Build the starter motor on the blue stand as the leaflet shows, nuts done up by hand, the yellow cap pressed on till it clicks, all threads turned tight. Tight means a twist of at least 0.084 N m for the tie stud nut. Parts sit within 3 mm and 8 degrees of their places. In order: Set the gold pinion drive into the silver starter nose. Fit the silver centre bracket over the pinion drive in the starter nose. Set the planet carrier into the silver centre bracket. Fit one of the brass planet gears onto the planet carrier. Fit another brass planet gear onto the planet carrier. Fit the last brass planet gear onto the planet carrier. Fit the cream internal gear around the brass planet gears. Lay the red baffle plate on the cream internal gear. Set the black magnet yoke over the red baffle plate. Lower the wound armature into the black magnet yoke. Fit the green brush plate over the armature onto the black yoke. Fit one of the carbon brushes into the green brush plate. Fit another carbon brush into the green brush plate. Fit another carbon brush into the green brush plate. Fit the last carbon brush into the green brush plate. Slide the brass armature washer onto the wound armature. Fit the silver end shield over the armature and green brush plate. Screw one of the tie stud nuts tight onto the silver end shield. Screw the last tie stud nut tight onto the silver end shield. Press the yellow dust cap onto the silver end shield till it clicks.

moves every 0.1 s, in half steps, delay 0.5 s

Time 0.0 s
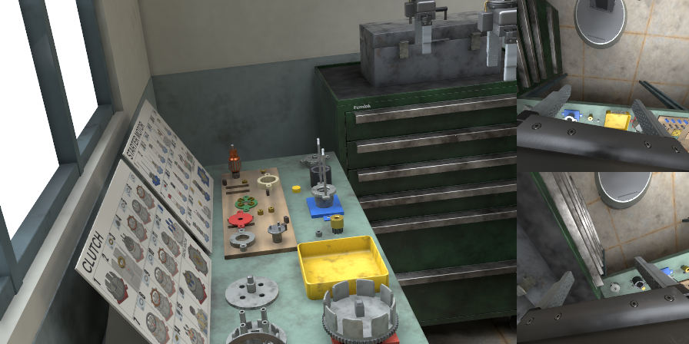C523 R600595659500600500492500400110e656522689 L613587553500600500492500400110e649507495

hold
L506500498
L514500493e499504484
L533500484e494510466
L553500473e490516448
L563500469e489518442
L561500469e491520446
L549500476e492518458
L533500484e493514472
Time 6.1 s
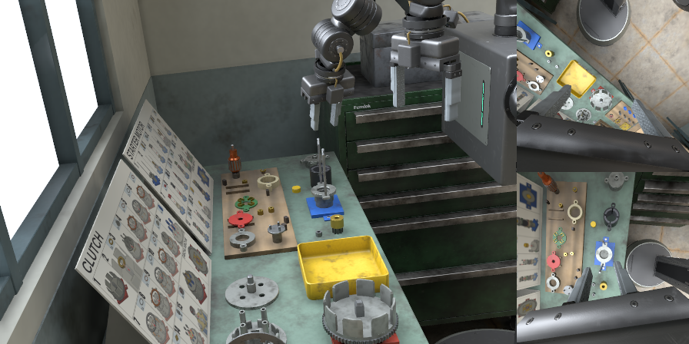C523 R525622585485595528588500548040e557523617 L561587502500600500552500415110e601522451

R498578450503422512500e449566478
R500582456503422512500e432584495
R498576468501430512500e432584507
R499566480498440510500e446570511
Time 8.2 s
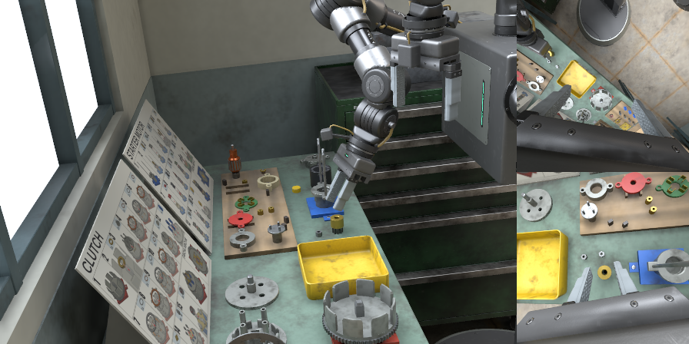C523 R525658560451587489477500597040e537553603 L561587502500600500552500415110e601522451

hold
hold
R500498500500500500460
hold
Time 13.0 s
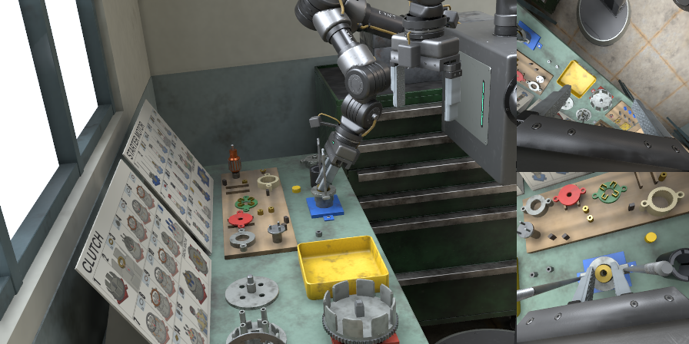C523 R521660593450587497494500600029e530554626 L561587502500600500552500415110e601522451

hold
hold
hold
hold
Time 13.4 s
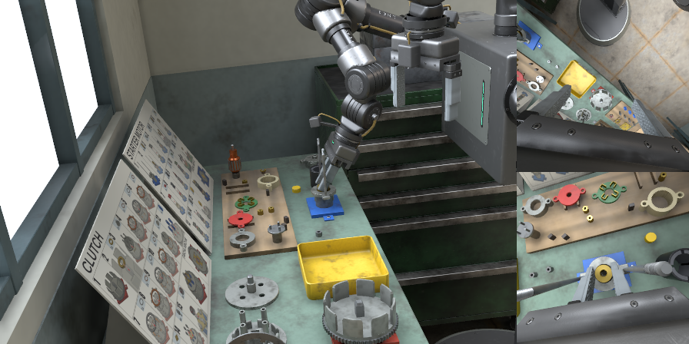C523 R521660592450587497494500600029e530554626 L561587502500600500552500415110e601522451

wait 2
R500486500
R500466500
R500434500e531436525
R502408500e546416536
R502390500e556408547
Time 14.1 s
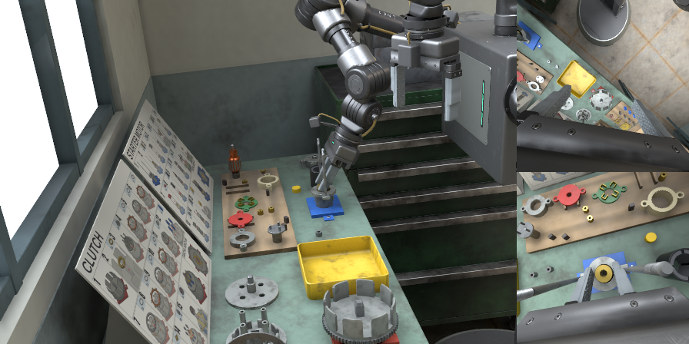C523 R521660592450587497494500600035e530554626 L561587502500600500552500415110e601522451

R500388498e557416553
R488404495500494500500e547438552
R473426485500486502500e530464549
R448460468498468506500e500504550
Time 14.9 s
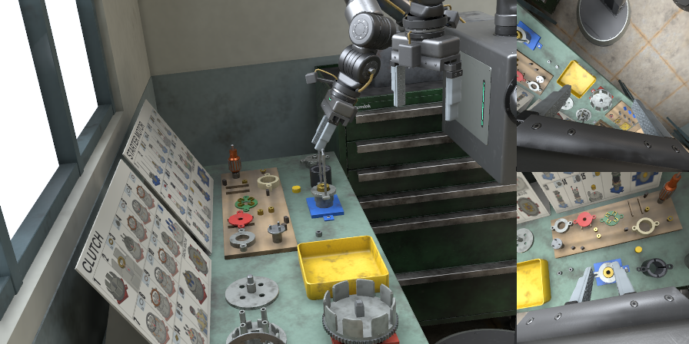C523 R519630591450586495490500600035e545531640 L561587502500600500552500415110e601522451

R421546440489420515500e455614572
R425550440487420513500
R429554441486420511500
R431558443484420509500
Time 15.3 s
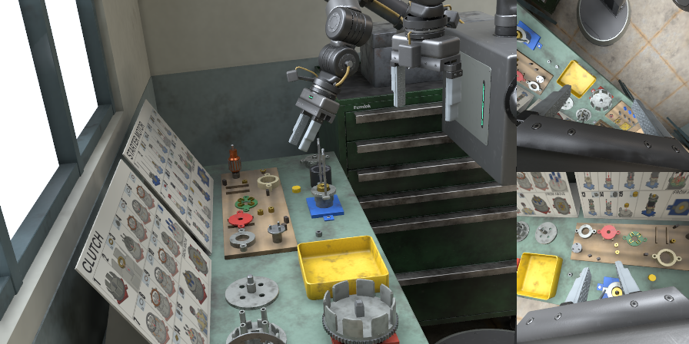C523 R504630580451582472451500587059e537543653 L561587502500600500552500415110e601522451

R435562445482420507500
R441564447482422505500
R449564448482424503500
R458558456486434501500
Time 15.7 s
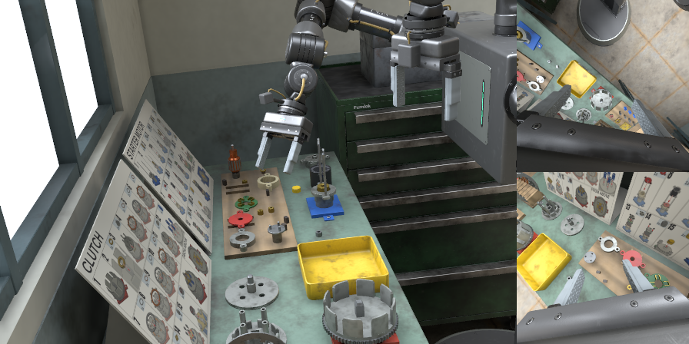C523 R489640568468576444413500550069e529565663 L561587502500600500552500415110e601522451

R468552463488444501500
R479538475492460500500
R489524485494474500500
R494510494496488500500
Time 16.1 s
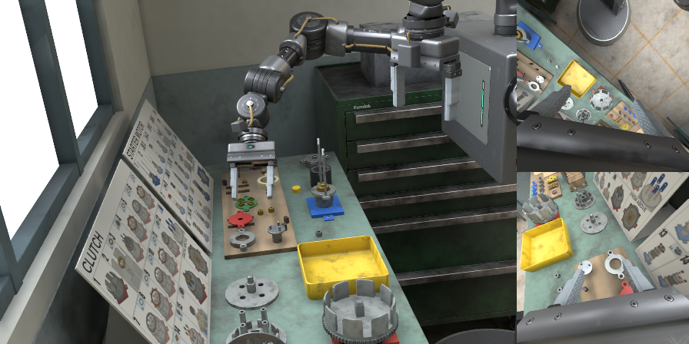C523 R477651558501568427400501499069e522583652 L561587502500600500552500415110e601522451

hold
R500500500500500500500
hold
hold
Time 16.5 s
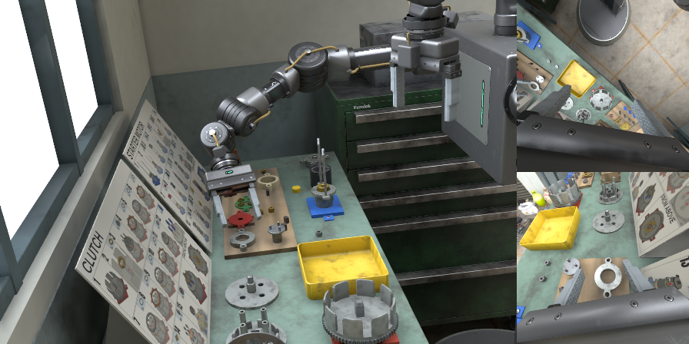C523 R473660552524564427405500469069e521596630 L561587502500600500552500415110e601522451

hold
hold
R500508500
R502520500
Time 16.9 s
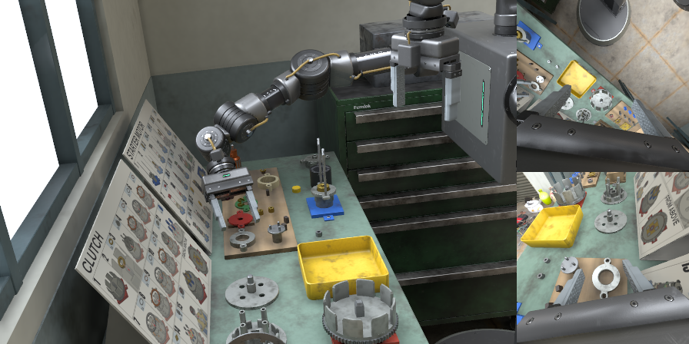C523 R472660552525563427406500467069e521598628 L561587502500600500552500415110e601522451

R502534498
R500540498
R500536500
R500526500
R500512500
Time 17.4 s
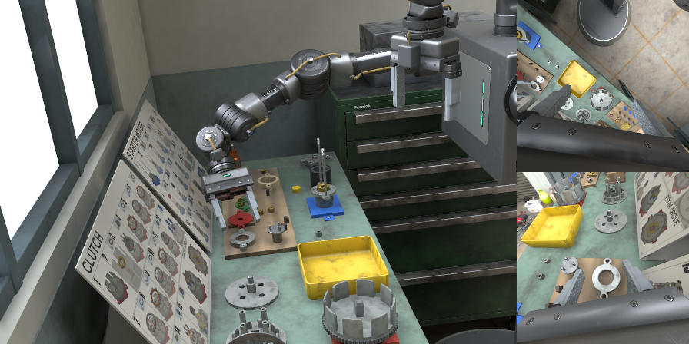C523 R472661552525563427406500467069e521599628 L561587502500600500552500415110e601522451

hold
hold
R500498500500500500460
R500498500500500500460
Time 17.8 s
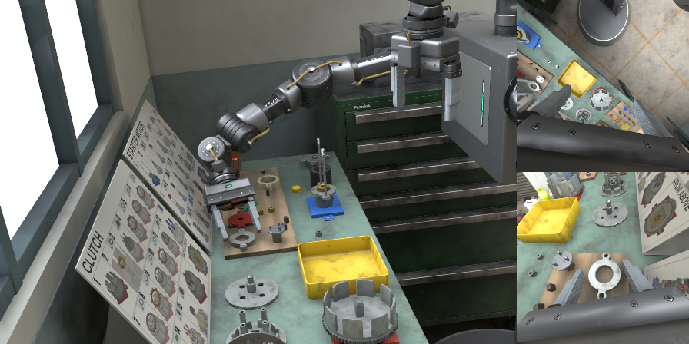C523 R473668552525563427406500467069e522604626 L561587502500600500552500415110e601522451

R500500500500500500460
R500500500500500500490
R500500500500500500490
R500500500500500500490
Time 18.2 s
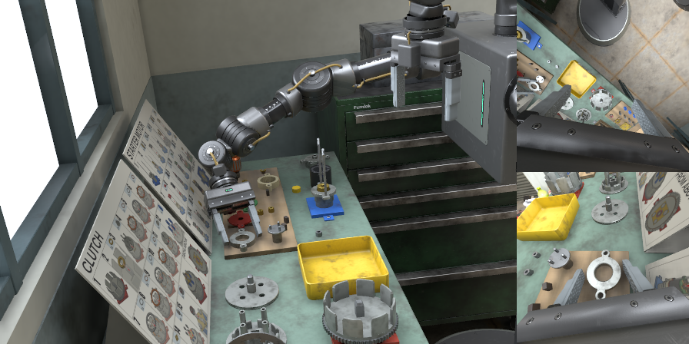C523 R473669551525563427406500467069e522605625 L561587502500600500552500415110e601522451

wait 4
R500484502
R504466504
R517436515
R535418526
R552408542
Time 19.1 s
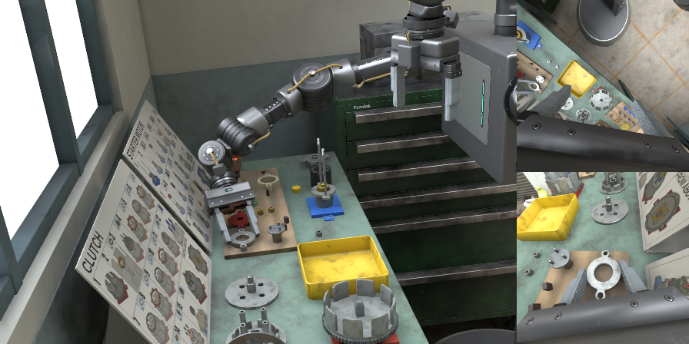C523 R473669551526563427406500467058e522605625 L561587502500600500552500415110e601522451

R564412549
R571418555500500498500
R573424557
R575430560500500498500
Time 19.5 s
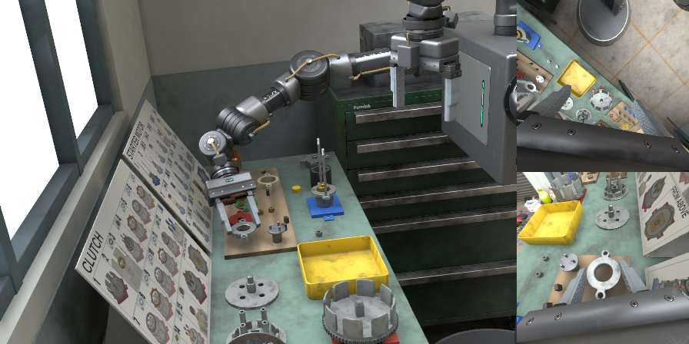C523 R476659554525563427405500467058e521594635 L561587502500600500552500415110e601522451

R579432560
R581436562
R583442564
R585448566500500498500
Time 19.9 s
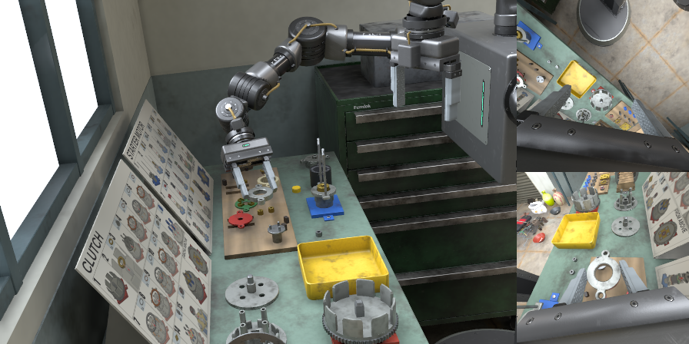C523 R488643564525563427405500468058e524578656 L561587502500600500552500415110e601522451

R585456566e560464587
R581470564
R573486557
R548506538
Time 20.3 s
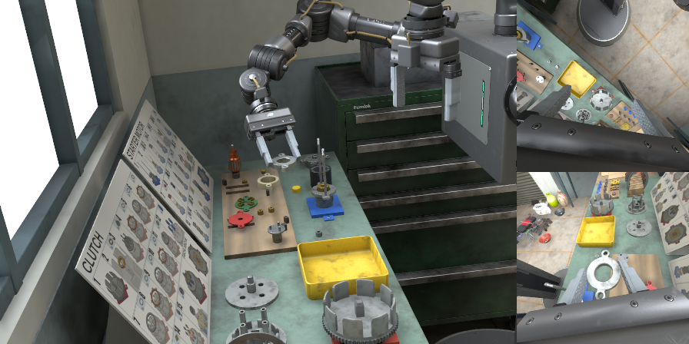C523 R504630576524563426405500468058e532567675 L561587502500600500552500415110e601522451

R525518521500500500500
R508518508
hold
hold
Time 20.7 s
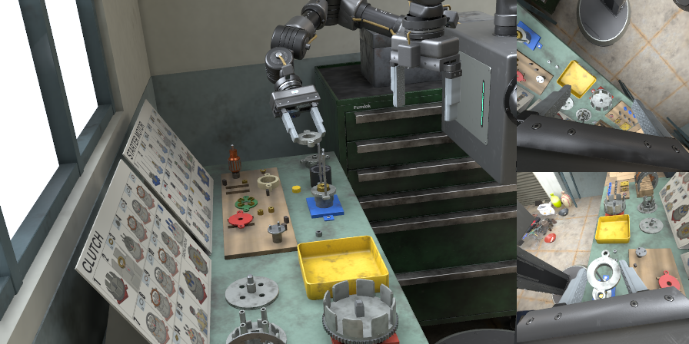C523 R520624589524563426405500469058e543563691 L561587502500600500552500415110e601522451

hold
hold
hold
hold
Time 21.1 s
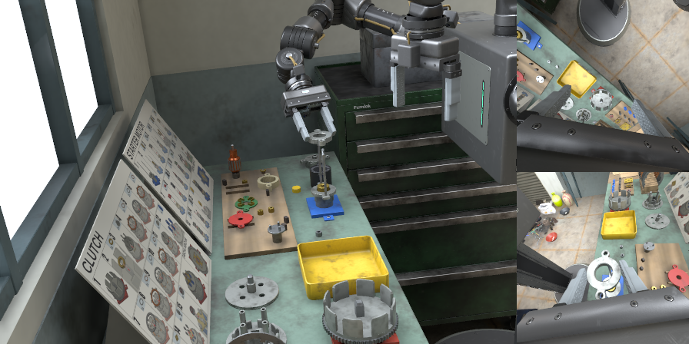C523 R523627591524563426405500469058e545564694 L561587502500600500552500415110e601522451

R500504498
R502510498
R502516500
R502522500
R500542500
R500562500
